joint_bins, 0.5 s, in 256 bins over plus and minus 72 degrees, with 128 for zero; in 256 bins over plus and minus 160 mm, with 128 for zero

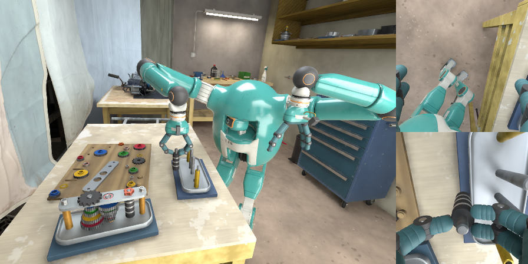R joints 132 70 -99 114 106 -76 -60, 469 -164 117, 1 0 -100, -60 80 -1, 18, tips 0 -18 129, 12 17 131, -12 17 131. L joints 115 89 -56 131 -62 100 26, 359 231 218, 0 1 -100, 69 -73 0, 126, tips 0 75 145, 12 -74 147, -12 -74 147. Torso joints 385. Base. Camera 1106 220 503, -85 -39 -36, -44 89 7

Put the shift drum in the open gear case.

129 103 130 115 130 129 139 8 128 128 128 128 128 128 128 128 128 128 128 128 128 128 128 128 255 128 128 128 128 128 128 128 128 128 128 128 128 128
